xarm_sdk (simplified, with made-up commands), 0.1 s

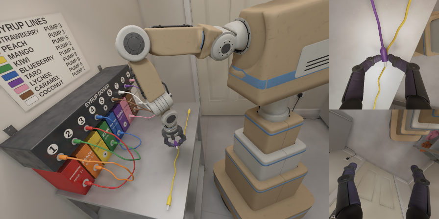R 272 -345 285, 0 0 -100, 0 100 0, 126, tips 0 -74 146, 0 74 147. L 31 511 35, 20 -4 -98, -20 -98 0, 11, tips 0 15 145, 0 -13 146. Base. Camera -477 569 609, 82 -8 -57, -25 -94 -22
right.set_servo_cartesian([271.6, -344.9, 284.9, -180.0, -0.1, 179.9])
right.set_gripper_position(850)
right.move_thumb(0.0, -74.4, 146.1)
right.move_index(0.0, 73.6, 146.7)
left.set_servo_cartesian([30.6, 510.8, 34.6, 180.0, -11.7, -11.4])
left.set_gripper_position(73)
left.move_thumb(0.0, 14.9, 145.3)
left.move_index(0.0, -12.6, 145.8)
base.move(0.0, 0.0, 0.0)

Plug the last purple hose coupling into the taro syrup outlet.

right.set_servo_cartesian([271.4, -344.9, 284.9, -180.0, 0.0, 179.9])
left.set_servo_cartesian([33.1, 527.4, 37.2, 179.9, -11.6, -17.9])
left.set_gripper_position(0)
left.move_thumb(0.0, 8.2, 142.8)
left.move_index(0.0, -4.1, 142.5)
